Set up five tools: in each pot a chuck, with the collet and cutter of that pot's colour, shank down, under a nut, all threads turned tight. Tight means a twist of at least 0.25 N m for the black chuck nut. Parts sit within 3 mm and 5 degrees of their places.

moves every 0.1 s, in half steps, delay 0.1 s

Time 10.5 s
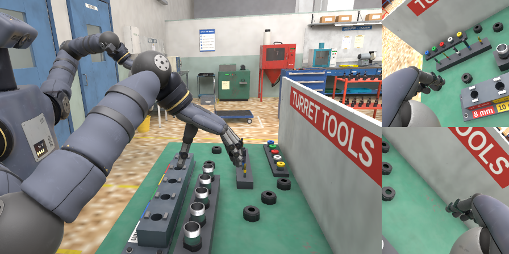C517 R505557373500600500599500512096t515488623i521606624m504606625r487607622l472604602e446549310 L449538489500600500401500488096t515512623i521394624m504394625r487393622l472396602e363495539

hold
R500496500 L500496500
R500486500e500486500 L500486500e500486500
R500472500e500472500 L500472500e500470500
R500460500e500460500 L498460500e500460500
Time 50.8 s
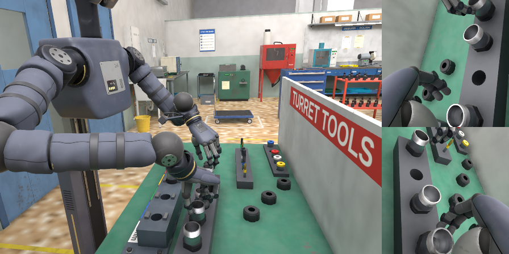C517 R499595391500600500571500570032t515519624i525566626m506566626r490540563l479539557e408537352 L508592449514599510446500584056t515489624i524418625m507418625r490460566l478461559e479574539

R494420508500498500500t502526493m500488494l500500498 L504500506484498520500
R484444522500492500500i498486495r500501497l500500498 L502498502490500512500
R470472536500484502500i497486496l500500498 L500500500
R454488554500476500500
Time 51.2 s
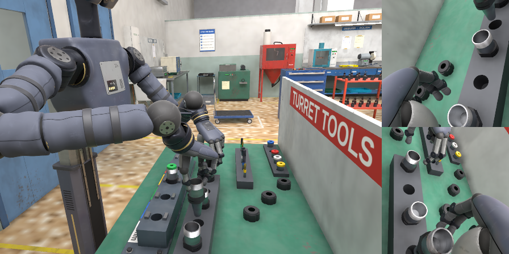C517 R497580393500600500569500572031t515519624i525566625m506565625r490540560l479540554e407532351 L509592450500600500443500582056t515489624i524418625m507418625r490460566l479461560e478575541

R443494568500468500500r500501498l500501498
R435498579500464500500
R433498579500464500500
R441500571500468500500m500488495r499501499l500501499
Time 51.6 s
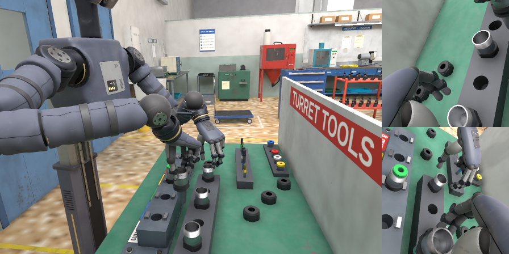C517 R486579407500600500552500585031t515520624i524566626m506566625r490542557l478541552e405532350 L509592449500600500444500583056t515489624i524418625m507418625r490460566l479461560e478575542

R449502560500474502500
R464504542500480502500
R478504526502488500500
R490502512502494500500
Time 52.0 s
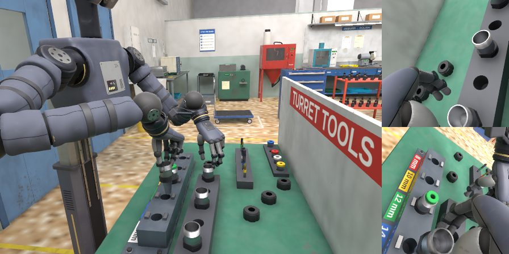C517 R475580419500600499534500594031t515520624i524566626m506566625r489542556l478542551e405533351 L509592450500600500444500583056t515489624i524418625m507418625r490460566l479461560e478575542

hold
hold
R500496502
hold
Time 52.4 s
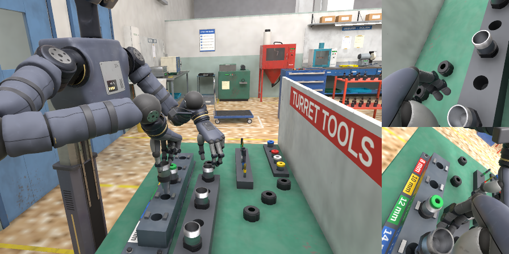C517 R474581421500600500531500595031t515520624i524566626m506566625r489542556l478542551e405534351 L509592450500600500444500583056t515489624i524418625m507418625r490460566l479461560e478575541

R500498502 Lt500495500i500504500m500504500
R502506502 L498510502i500505500m500505500
R504516504 L498522500t500495500i500505500
R502528504 L498530500t500496500i500505500m500505500
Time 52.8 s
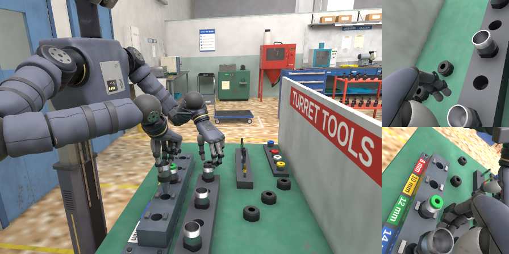C517 R474582421500600500531500595031t515520624i524566626m506566625r489542556l478542551e405534351 L509593450500600500444500583050t515485624i524421625m507421625r490460566l479461560e477575542

R500538502 L498530500t500496500i500505500m500505500
R498542502e500508504 L498524500i500505500
R500540500 L500516502t500501500i500505500m500504500
R500532500 L500508500i500505500m500504500
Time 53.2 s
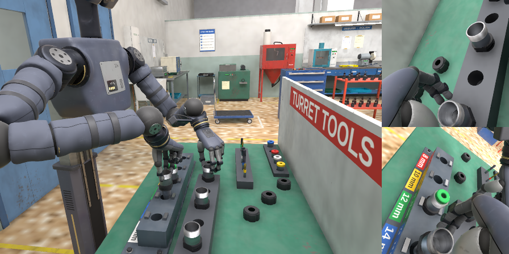C517 R474590422500600500531500595031t515520624i524566626m506566625r489542556l478542551e406537352 L509599449500600500444500583040t515482624i524427625m507426625r490460566l479461560e475577543

R500526500 Lt500502500i500505500m500504500
R500518500 Li500505500m500504500
R500512502 Li499500500m500504500
R502512502i498485495m500489496 L500500502t500498500i499501500m499500500
